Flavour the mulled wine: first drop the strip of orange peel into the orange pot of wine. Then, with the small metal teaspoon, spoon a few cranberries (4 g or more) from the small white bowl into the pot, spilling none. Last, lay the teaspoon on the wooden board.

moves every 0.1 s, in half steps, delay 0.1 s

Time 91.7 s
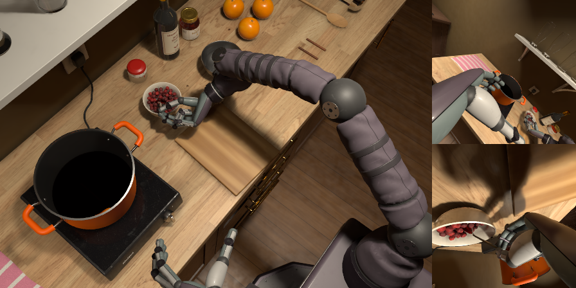C563 R468774416400503495506581442000t517537639i525548641m509547640r491536557l477536552e575699380 L496695301492539592598484515114t515524637i521391641m504391641r487390636l472389618e608675210

R500500493530502499500
R500498493531500501500
R501496490531500501500
R501496490531500501500
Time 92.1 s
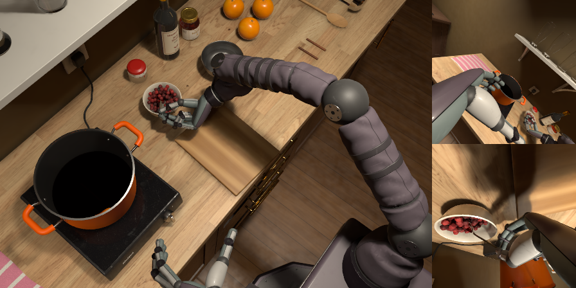C563 R468775416400504496505590457000t517537639i525548641m509547640r491536557l477536552e575695376 L496695300492539592598484515114t515524637i521391641m504391641r487390636l472389618e607675210

R502494487531500501500
R500492488531500501500
R502494487530500499500
R502496487530500499500
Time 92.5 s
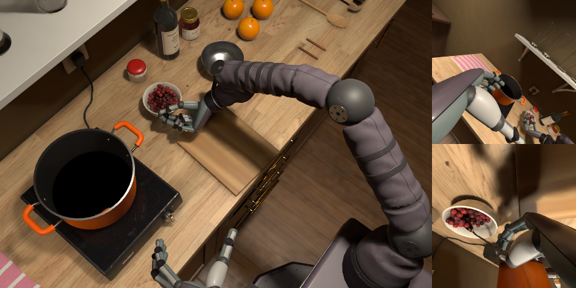C563 R468774414400504497505596473000t517537639i525548641m509547640r491536557l477536552e576691373 L496695300492539592598484515114t515524637i521391641m504391641r487390636l472389618e607675210

R502496487531500501500
R503496489531500501500
R502494487531500501500
R501492486531500501500
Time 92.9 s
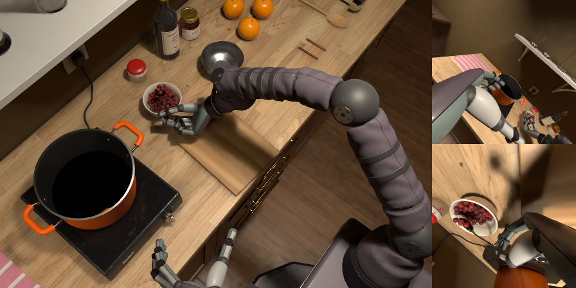C563 R468774412400505497505599490000t517537639i525548641m509547640r491536557l477536552e576687371 L496695301492539592598484515114t515524637i521391641m504391641r487390636l472389618e607675210

R501490486528502500500
R502488487526500501500
R502488492519500501500
R501492495512500500500
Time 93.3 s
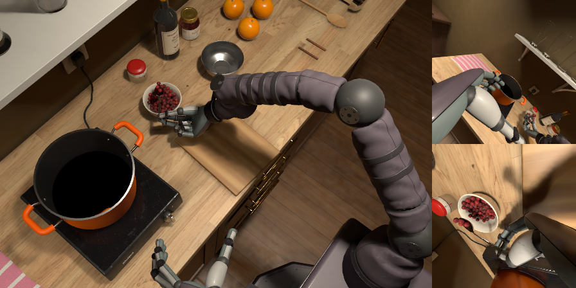C563 R468773411400505498504600506000t517537639i525548641m509547640r491536557l477536552e578685369 L496695300492539592598484515114t515524637i521391641m504391641r487390636l472389618e607675210

hold
hold
hold
hold
